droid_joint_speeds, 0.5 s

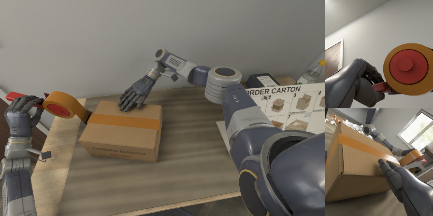R joints 16 79 -91 28 136 -93 -107, 564 -88 108, -9 23 -97, -41 88 25, 30, tips 56 104 74, 27 144 96, 7 154 102, -18 145 97, -39 123 85. L joints 49 25 -33 66 148 -56 -125, 618 288 214, 91 -41 -5, -3 7 -100, 16, tips 7 -24 124, 21 -53 123, 4 -57 123, -13 -61 120, -28 -64 110. Torso joints 568. Base. Head -20 50. Camera 106 -25 625, 60 -22 -77, -34 -94 0

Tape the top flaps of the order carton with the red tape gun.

[0.00, 0.00, 0.00, 0.00, 0.00, 0.00, 0.00, 0.84, 0.000, 0.000, 0.000, 0.001, -0.002, 0.004, -0.004, 0.001, -0.002, 0.000, 0.000, 0.000, 0.000, 0.000, 0.000, -0.11, -0.02, 0.16, -0.11, -0.07, -0.11, -0.03, 0.99, 0.000, 0.000, 0.000, -0.002, 0.002, -0.003, -0.001, 0.001, -0.003, 0.000, 0.000, 0.000, 0.000, 0.002, -0.001, -0.001, 0.000, 0.000, 0.000, 0.00, 0.00]
